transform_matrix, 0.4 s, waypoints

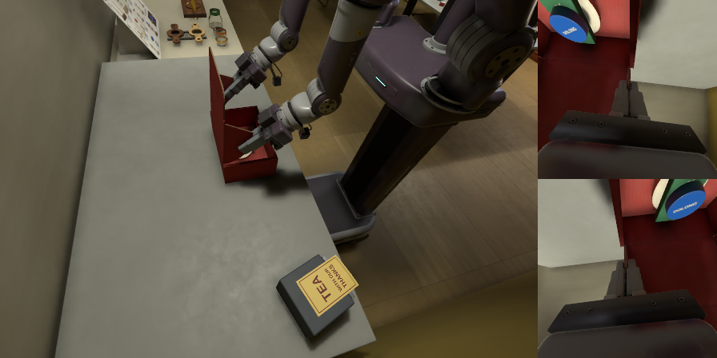R 520 -109 147, 75 9 -65, -14 99 -1, 7. L 516 113 147, 74 -10 -66, 14 99 1, 6. Base. Camera 615 531 615, -23 -53 -81, -96 27 9
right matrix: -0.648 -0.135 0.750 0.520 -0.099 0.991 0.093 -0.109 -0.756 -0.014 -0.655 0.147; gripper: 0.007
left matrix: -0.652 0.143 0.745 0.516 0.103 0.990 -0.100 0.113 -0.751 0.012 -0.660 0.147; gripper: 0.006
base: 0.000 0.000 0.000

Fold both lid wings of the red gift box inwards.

right matrix: -0.479 0.070 0.875 0.506 0.044 0.997 -0.056 -0.097 -0.877 0.011 -0.481 0.132
left matrix: -0.487 -0.054 0.872 0.503 -0.041 0.998 0.039 0.101 -0.872 -0.016 -0.489 0.132; gripper: 0.004
